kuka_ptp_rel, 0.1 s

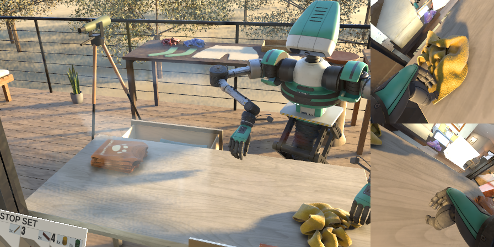R joints 94 47 -99 114 41 -65 82, 535 -98 865, 7 6 -100, 100 1 7, 24, tips 15 27 124, 21 67 125, 4 66 125, -13 66 122, -28 69 109. L joints 88 70 -97 79 92 -32 2, 600 426 821, 5 -6 -100, -99 12 -6, 16, tips 15 -30 124, 21 -62 126, 4 -60 125, -13 -57 122, -27 -60 109. Torso joints 222. Base. Camera 1762 600 1733, -68 -58 -45, -63 77 -4

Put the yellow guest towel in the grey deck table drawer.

R: GRIP(24.6)
L: GRIP(6.9)
L: SET_thumb({thumb_x 0.3, thumb_y -2.0, thumb_z 0.0})
L: SET_index({index_x 0.0, index_y 1.5, index_z -0.1})
L: SET_middle({middle_x 0.0, middle_y 1.5, middle_z 0.0})
L: SET_ring({ring_x 0.0, ring_y 2.5, ring_z 0.0})
L: SET_little({little_x 0.0, little_y 1.6, little_z 0.0})
